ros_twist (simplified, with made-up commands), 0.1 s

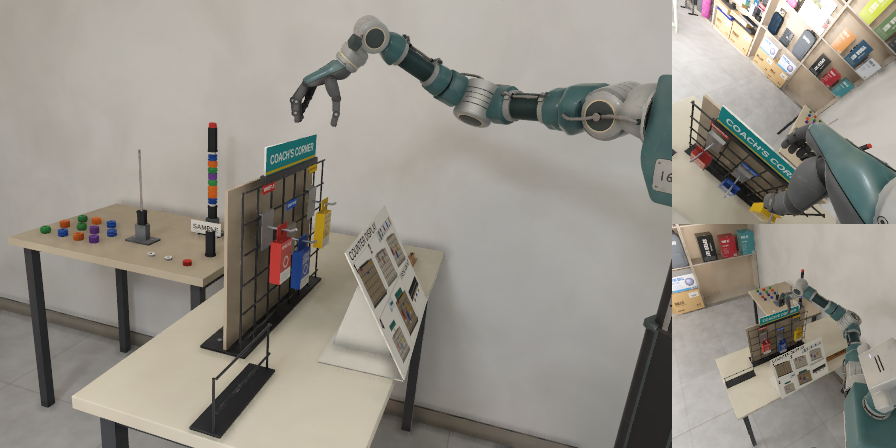R 447 -650 505, 3 0 -100, 74 -67 2, 70, tips 15 5 125, 21 90 126, 4 89 125, -12 89 122, -28 91 108. Base. Camera 1051 397 623, -52 -80 -29, -85 53 7

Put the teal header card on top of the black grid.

twist: {linear: {x: -0.049, y: 0.056, z: 0.020}, angular: {x: -0.04, y: 0.02, z: -0.01}}
gripper: {position: 0.070}
thumb: {thumb_x: 0.000, thumb_y: 0.000, thumb_z: 0.000}
index: {index_x: 0.000, index_y: 0.000, index_z: 0.000}
middle: {middle_x: 0.000, middle_y: 0.000, middle_z: 0.000}
ring: {ring_x: 0.000, ring_y: 0.000, ring_z: 0.000}
little: {little_x: 0.000, little_y: 0.000, little_z: 0.000}
cmd_vel: {linear: {x: 0.000, y: 0.000}, angular: {z: 0.00}}
